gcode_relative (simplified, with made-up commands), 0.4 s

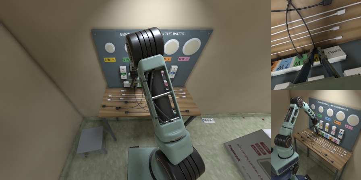R 625 129 82, 36 0 -93, 0 100 0, 16. Base. Camera -2 133 684, 69 -1 -72, -2 -100 0

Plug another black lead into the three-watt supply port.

G91 G1 X10.1 Y-0.1 Z0.2 A0.0 B0.0 C0.0 S8.1
